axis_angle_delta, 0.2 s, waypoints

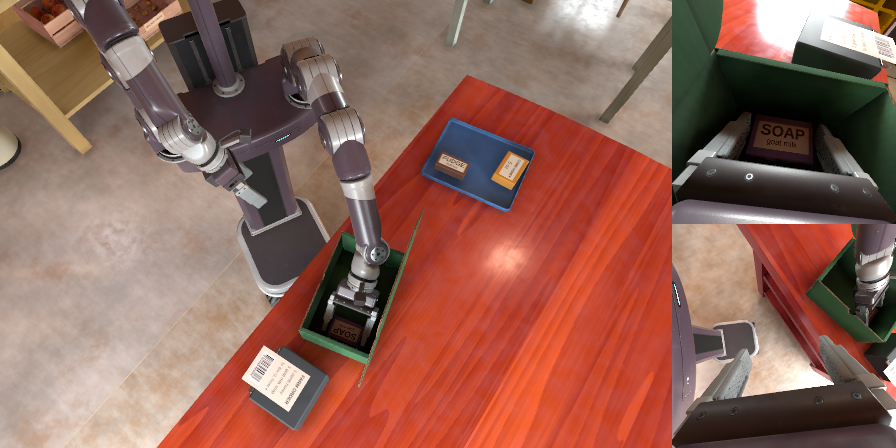R 324 -66 229, 22 39 -89, 97 2 24, 94. L 683 -6 33, 53 -59 -61, -75 -67 0, 88. Base. Camera 887 -93 1122, -39 16 -90, 44 90 -3

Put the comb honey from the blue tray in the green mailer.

right position: 0.0 0.0 0.0; rotation: -0.14 -0.99 -0.03 0.1
left position: 0.0 0.1 1.7; rotation: 0.07 -0.88 0.48 0.1
base: 0.0 0.0 0.0
